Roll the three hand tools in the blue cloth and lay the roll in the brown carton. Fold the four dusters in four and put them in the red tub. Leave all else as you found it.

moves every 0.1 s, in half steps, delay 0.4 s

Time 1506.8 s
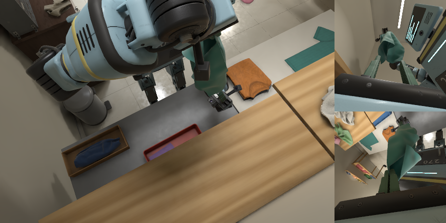C568 R520590334539578550414550490002e436592313 L533667339469406486440508580045e535723423

L500486497e501500496
L501496498500496500495e501502498
L500500500e502500501
L499500502500500500496
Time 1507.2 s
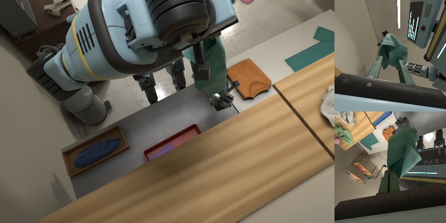C568 R520590334539578550414550490002e436592313 L533662338472405486428511568040e536722422

hold
hold
L501500498
hold
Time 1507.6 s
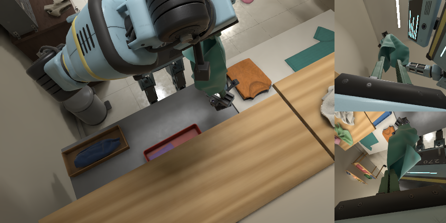C568 R520590334539578550414550490002e436592313 L533660338472405486424513564026e536722422

L501500498
hold
hold
hold
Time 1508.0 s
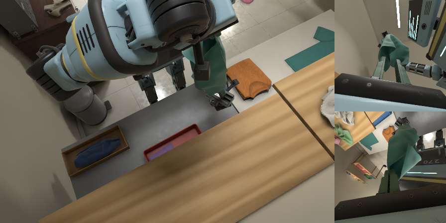C568 R520590334539578550414550490002e436592313 L533660338472405486424513564026e536722422

hold
hold
hold
hold
hold
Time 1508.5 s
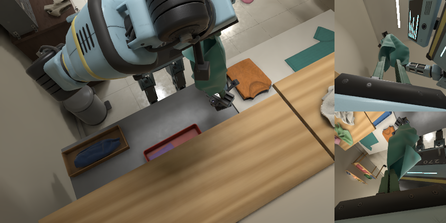C568 R520590334539578550414550490002e436592313 L533660338472405486424513564026e536722422

hold
hold
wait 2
L495486496500500500504
L491472495
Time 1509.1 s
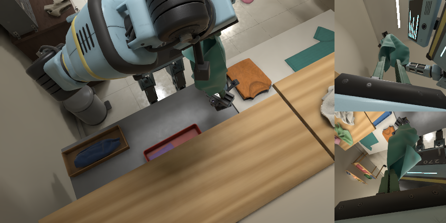C568 R520590334539578550414550490002e436592313 L533660338472405486424513564026e536722422

L488466495
L488468495e509500492
L491468495e512500492
L491470495e503498490
L491468495e497496487
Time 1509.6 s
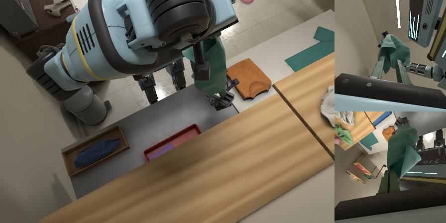C568 R520590334539578550414550490002e436592313 L532657337472405486424513564030e535722421

L490470497e496496489
L493482496e498498493
hold
hold
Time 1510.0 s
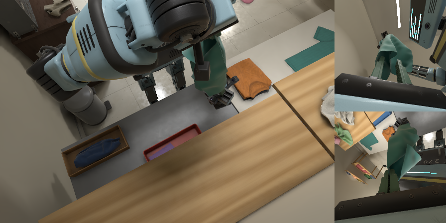C568 R521590334539578550414550490002e436592313 L530650336472405486424513564030e536722419

hold
hold
hold
L499502502
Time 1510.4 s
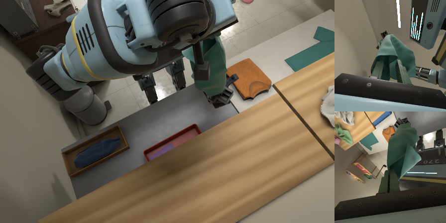C568 R520590334539578550414550490002e436592313 L528646335472405486424513564030e536721417

hold
L499500502
hold
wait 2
L500500500500500500494
